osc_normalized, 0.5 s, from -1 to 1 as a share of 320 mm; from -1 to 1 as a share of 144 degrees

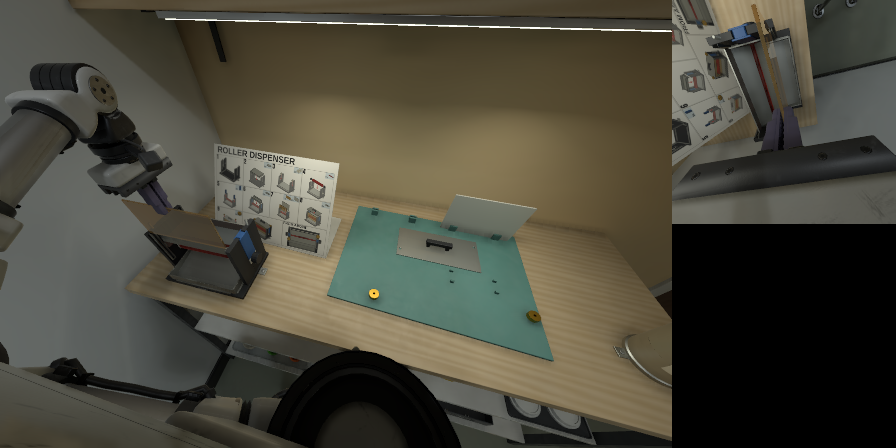R 509 469 282, -1 0 -100, -100 0 1, 3. Base. Head 14 46. Camera 248 19 605, 67 17 -72, 24 -97 0

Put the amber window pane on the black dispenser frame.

[0.001, 0.000, -0.204, 0.000, 0.000, 0.000, 0.99, 0.000, 0.000, 0.000, 0.000, 0.000]
